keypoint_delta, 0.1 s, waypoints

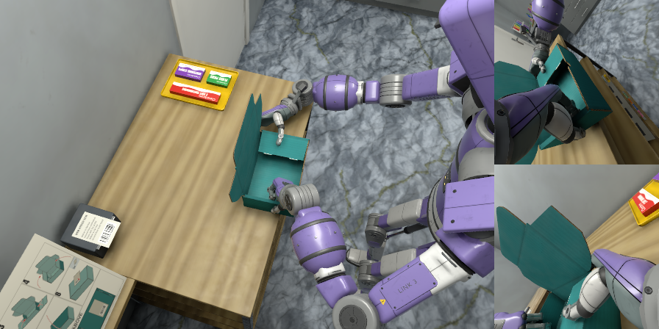R 41 1058 649, -12 7 -99, -99 8 12, 62, tips 15 8 124, 21 85 126, 4 86 126, -13 85 121. L 63 1093 447, -40 90 -16, -8 -21 -97, 10, tips 15 -31 125, 24 -55 126, 7 -57 126, -10 -40 66. Base. Camera 1994, -1 88 47, 100 2 0

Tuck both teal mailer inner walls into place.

R502511499495501500504499500t482502498i499499500m500499500r500500500 L498498486504508535504500517t503471488i497514493m499512493r500500498 B500500500
